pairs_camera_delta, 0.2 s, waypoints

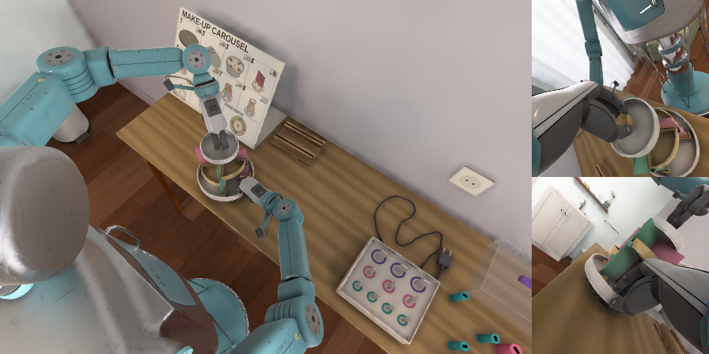R -72 47 971, -32 11 94, -58 -81 -10, 1, tips 15 36 124, 24 52 126, 7 52 124. L -134 -102 841, 0 47 88, -42 -80 43, 20, tips 15 -30 124, 24 -64 125, 6 -66 125. Base. Camera 923, 1 -47 -88

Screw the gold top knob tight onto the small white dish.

R: position x=+0 y=+0 z=-1 rotation rx=+0.1 ry=-0.1 rz=+0.0 grip=-1 thumb thumb_x=+1 thumb_y=+12 thumb_z=-4 index index_x=-2 index_y=-6 index_z=-2 middle middle_x=-1 middle_y=-6 middle_z=-4 | L: position x=+0 y=+1 z=+0 rotation rx=-0.2 ry=+12.4 rz=+24.0 grip=-15 thumb thumb_x=+0 thumb_y=-12 thumb_z=-4 index index_x=-2 index_y=+5 index_z=-2 middle middle_x=+0 middle_y=+5 middle_z=-1 | base forward=+0 left=+0 turn_left=+0.0
